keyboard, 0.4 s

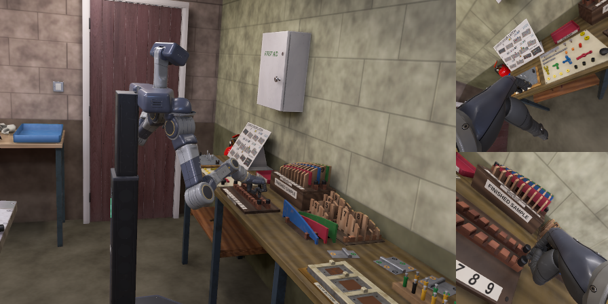R 197 631 1918, 30 94 13, 86 -33 38, 0, tips 21 44 81, 18 47 124, 6 44 74, -10 41 66, -22 39 60. L -312 422 2518, -1 100 0, -83 -1 -56, 96, tips 15 12 123, 21 -106 124, 4 -106 125, -13 -107 122, -28 -104 102. Base. Camera 710, 2 22 98, 100 -7 0

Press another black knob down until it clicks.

R> a2 f17 s1
